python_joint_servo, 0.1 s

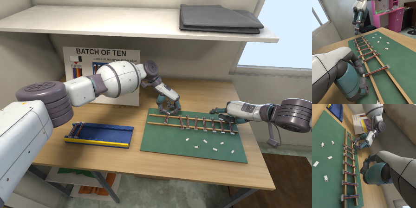R joints 120 79 -123 121 41 -19 13, 637 -336 91, 41 -10 -91, 58 80 17, 0, tips 44 96 117, 40 136 150, 7 50 80. L joints 95 16 -88 59 121 -72 -62, 732 -69 13, -32 0 -95, 15 99 -5, 2, tips 24 -42 133, 27 -73 136, 9 -55 84. Torso joints 468. Base. Head 0 46. Camera 203 0 630, 70 0 -72, 0 -100 0
right.servo_j([2.092, 1.383, -2.139, 2.116, 0.713, -0.331, 0.228])
right.gripper.move(0.000)
right.move_thumb(0.044, 0.096, 0.117)
right.move_index(0.040, 0.136, 0.150)
right.move_middle(0.007, 0.050, 0.080)
left.servo_j([1.658, 0.287, -1.542, 1.027, 2.106, -1.249, -1.079])
left.gripper.move(0.002)
left.move_thumb(0.024, -0.042, 0.133)
left.move_index(0.027, -0.073, 0.136)
left.move_middle(0.009, -0.055, 0.084)
torso.move(0.468)
base.move(0.000, 0.000, 0.000)
head.move(-0.001, 0.798)

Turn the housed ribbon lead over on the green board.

left.servo_j([1.665, 0.293, -1.538, 1.040, 2.105, -1.252, -1.067])
left.gripper.move(0.000)
left.move_thumb(0.024, -0.043, 0.132)
left.move_index(0.027, -0.071, 0.134)
